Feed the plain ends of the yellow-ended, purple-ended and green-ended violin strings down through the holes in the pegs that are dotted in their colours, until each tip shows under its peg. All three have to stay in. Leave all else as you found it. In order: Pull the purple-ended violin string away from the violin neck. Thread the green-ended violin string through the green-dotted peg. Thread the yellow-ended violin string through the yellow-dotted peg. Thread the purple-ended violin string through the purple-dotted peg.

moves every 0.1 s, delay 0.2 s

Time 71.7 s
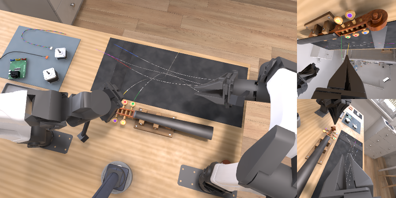C571 R536639301414541529496437577015 L483658294562562547439500580000

L502508497
hold
hold
hold
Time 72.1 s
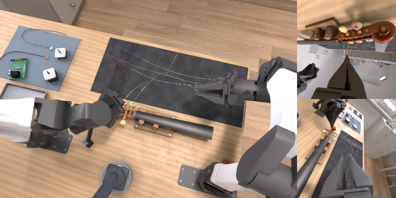C571 R536639301414541529496437577015 L485662292564559549438504578000

hold
L500506501
L501508502500500501500
L500509502
L500508502
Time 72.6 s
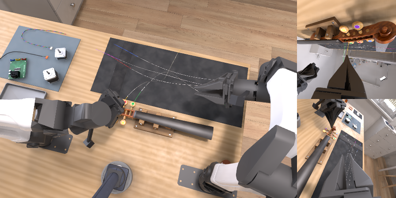C571 R536639301414541529496437577015 L485663292565559549438504578000

hold
hold
hold
hold
